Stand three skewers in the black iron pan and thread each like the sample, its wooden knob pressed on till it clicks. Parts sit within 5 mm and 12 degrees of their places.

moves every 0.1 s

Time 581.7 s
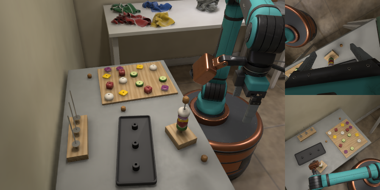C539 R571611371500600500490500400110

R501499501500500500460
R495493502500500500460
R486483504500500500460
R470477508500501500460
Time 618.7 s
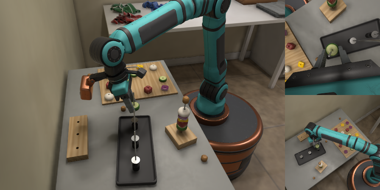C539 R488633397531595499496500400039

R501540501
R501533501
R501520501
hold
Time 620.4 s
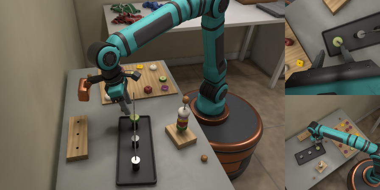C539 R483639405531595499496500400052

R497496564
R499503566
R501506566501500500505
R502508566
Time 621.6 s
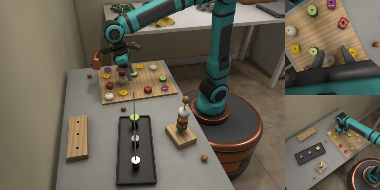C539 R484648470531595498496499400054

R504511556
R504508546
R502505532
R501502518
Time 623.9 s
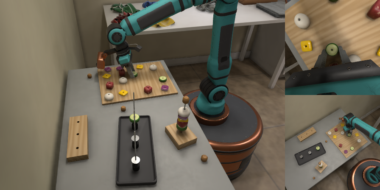C539 R484658488531595499496500400039

R500464467
R500461454
R500461444
R500462440
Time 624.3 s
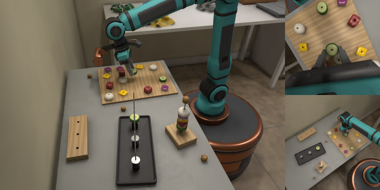C539 R484646474531595499496500400039

R500463439
R500464439
R501465438
R500466437
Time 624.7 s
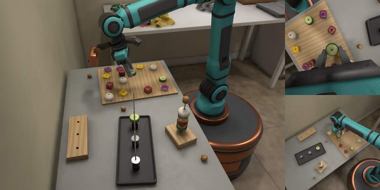C539 R484635456531595499496500400039

R500466437
R500465437
R500466437
R501466438
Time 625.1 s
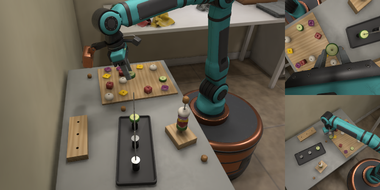C539 R484623432531595499496500400039

R500467438
R500468437
R500469436
R500471435
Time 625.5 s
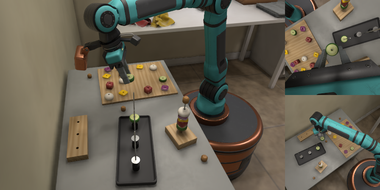C539 R483612410531595499496500400039

R500474434
R500478434
R500487434
R501498438
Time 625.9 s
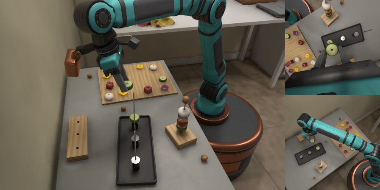C539 R483605388530595499496500400039

R501511453
R501519471
R501516487
hold
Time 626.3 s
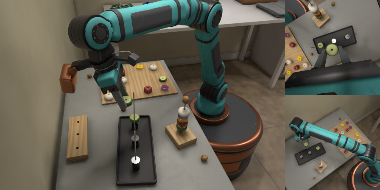C539 R483610375531595499496500400039

hold
hold
R501499501
hold
R505500500
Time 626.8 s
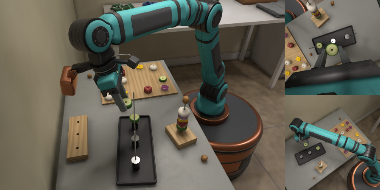C539 R483611375531595499496500400039

R512501500
R518504500
R519506500
R514508500
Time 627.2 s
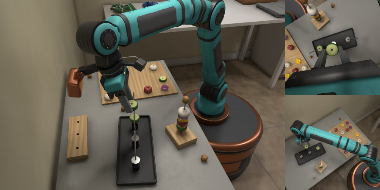C539 R487612374531595499496500400039

R508510500
R504512501
R502515501
R501522501
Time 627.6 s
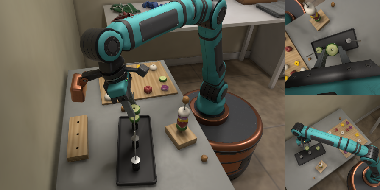C539 R489617374531595499496500400039

R501531501
R501540501
R501544501
R501546501
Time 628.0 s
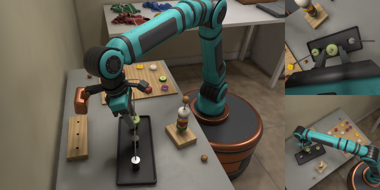C539 R489631374531595499496500400039

R501547501
R501543501
R501537501
R501526501
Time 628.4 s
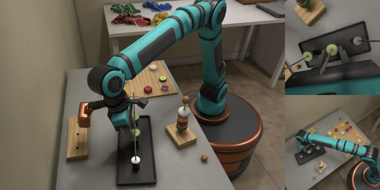C539 R489646374531595499496500400039

R501514501
hold
hold
hold
R501498501500500500514
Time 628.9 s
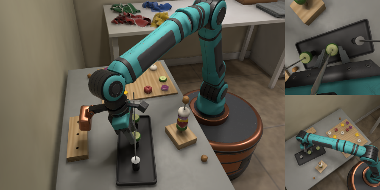C539 R489648374531595499496500400039

hold
hold
hold
R501496501
R499484501
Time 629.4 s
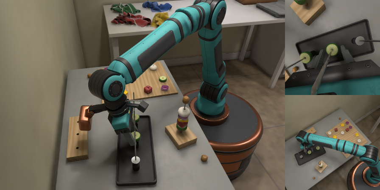C539 R489648374531595499496500400053

R497468501
R494451502
R493440503500501500500
R493434506500504500500
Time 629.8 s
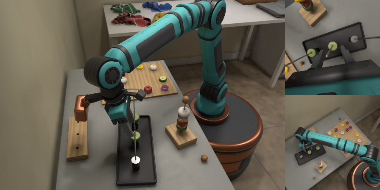C539 R487635375531595499495500400053

R495432509500506500500
R497432514500508500500
R499436521500510500500
R505447533500511500500
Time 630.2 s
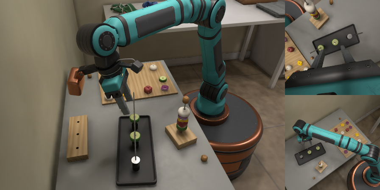C539 R486615378531595496489500401053

R511462545500511500500
R517485554500512500500
R521505558500512500504
R522519558500513500500
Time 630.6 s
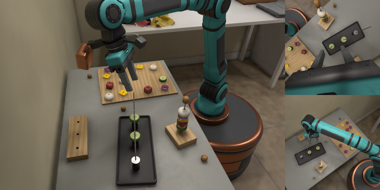C539 R490605395530595491473500404056

R524524558500513500500
R524525558500514500497
R524525558500514500500
R523525558501513500500
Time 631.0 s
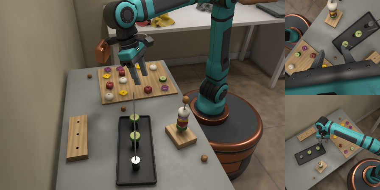C539 R496613412529595487460500408054

R523526558501513501500
R523526558501513501500
R523526558501513501500
R523526558500512500500
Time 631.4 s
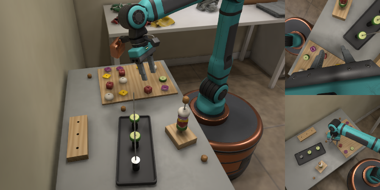C539 R504623434526595482444500417054

R523527557500512500500
R523527558501511500500
R523528557501511501500
R523529557501510501500
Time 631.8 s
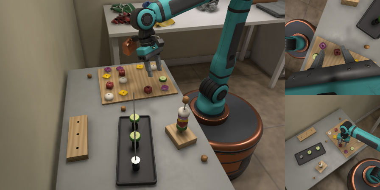C539 R512633453524595479433500425054

R523531556501509501500
R522532554501506500500
R520534549501504500500
R516532539
